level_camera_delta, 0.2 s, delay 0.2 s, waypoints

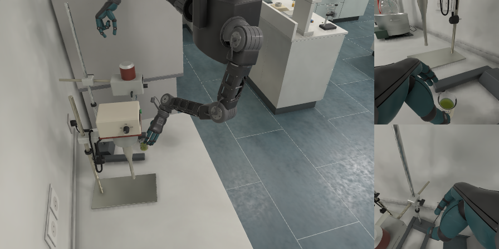R -363 533 1285, 22 89 -40, -97 19 -12, 18, tips 15 24 124, 15 69 125, 7 44 74, -10 40 66. L -225 1049 1145, -54 84 -2, 3 4 100, 71, tips 15 -4 125, 21 -90 126, 4 -89 125, -13 -90 122. Base. Camera 1138, -1 64 76, 100 1 0

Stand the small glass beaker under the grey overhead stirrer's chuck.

R500500500500500500499t500500500i500500500m500500500r500500500 L574459499503500525500t500500500i500500500m500500500r500500500 B500501500
